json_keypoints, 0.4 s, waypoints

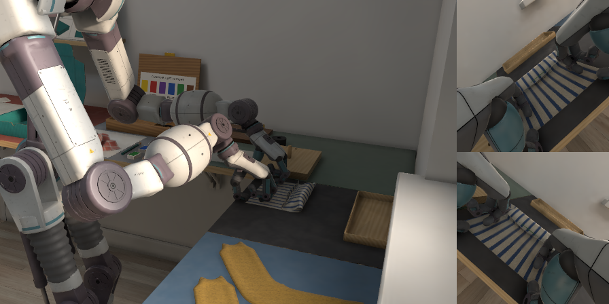R 523 137 -2, 4 1 -100, 100 -3 4, 14, tips 24 35 132, 26 83 135, 9 55 93. L 557 300 -2, 3 -1 -100, -93 38 -4, 14, tips 24 -34 132, 26 -83 135, 9 -54 93. Base. Camera 648 -1210 622, -14 93 -33, 99 16 3
{"right": {"points": [518.3, 135.7, 118.3, 505.7, 137.4, -2.2, 539.4, 136.5, -1.0], "thumb": [23.9, 34.6, 132.4], "index": [25.9, 82.7, 134.6], "middle": [8.8, 54.7, 93.0]}, "left": {"points": [553.3, 301.5, 118.4, 541.7, 306.7, -2.1, 573.2, 293.9, -0.9], "thumb": [23.8, -34.1, 132.5], "index": [25.7, -82.9, 134.5], "middle": [8.5, -54.1, 93.3]}, "base": [0.0, 0.0, 0.000]}

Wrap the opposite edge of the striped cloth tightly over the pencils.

{"right": {"points": [518.7, 135.6, 115.7, 508.9, 136.8, -4.7, 536.7, 136.1, -3.7], "thumb": [23.9, 38.6, 133.4], "index": [26.0, 77.3, 135.8], "middle": [8.8, 54.7, 93.1]}, "left": {"points": [553.2, 301.5, 115.2, 544.0, 305.6, -5.2, 570.1, 295.0, -4.3], "thumb": [23.8, -38.1, 133.4], "index": [25.8, -77.6, 135.7], "middle": [8.6, -54.1, 93.4]}, "base": [0.0, -0.1, 0.000]}
